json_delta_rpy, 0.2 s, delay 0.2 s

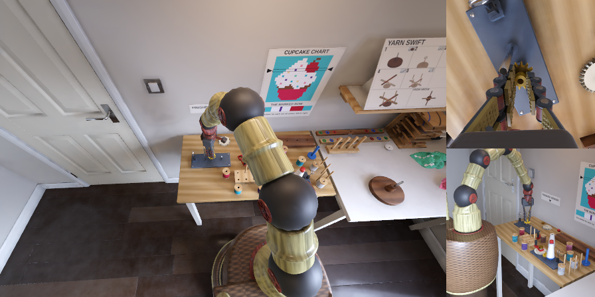R 637 182 89, 1 0 -100, 91 -41 0, 16. Base. Camera 51 186 977, 57 -7 -82, -12 -99 0

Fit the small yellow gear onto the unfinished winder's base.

{"arm": {"position": {"x": -0.4, "y": -0.4, "z": -4.4}, "grip": 0.06}}
